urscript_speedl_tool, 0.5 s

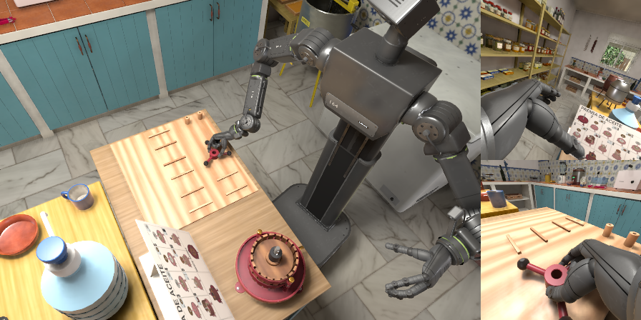R -38 1129 846, -30 79 -54, -87 0 49, 22, tips 13 15 105, 13 63 106, 5 36 62, -9 34 56, -18 33 50. L 365 682 225, -85 49 20, 29 12 95, 81, tips 13 10 103, 18 -89 104, 3 -89 105, -11 -90 102, -24 -88 86. Base. Camera 1960, 5 81 58, 100 -6 0

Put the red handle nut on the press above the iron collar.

speedl(in_tool([0.027, -0.006, -0.026, 0.01, 0.00, -0.01]), a=5) # right
rq_move(240) # right
set_thumb([0.002, 0.043, -0.010]) # right
set_index([0.004, -0.039, -0.012]) # right
set_middle([0.000, 0.000, -0.009]) # right
set_ring([0.000, 0.000, -0.009]) # right
set_little([0.000, 0.002, -0.005]) # right
speedl(in_tool([0.000, 0.000, 0.000, 0.00, 0.00, 0.00]), a=5) # left
rq_move(0) # left
set_thumb([0.000, 0.000, 0.000]) # left
set_index([0.000, 0.000, 0.000]) # left
set_middle([0.000, 0.000, 0.000]) # left
set_ring([0.000, 0.000, 0.000]) # left
set_little([0.000, 0.000, 0.000]) # left
set_base([0.000, 0.000, 0.000])
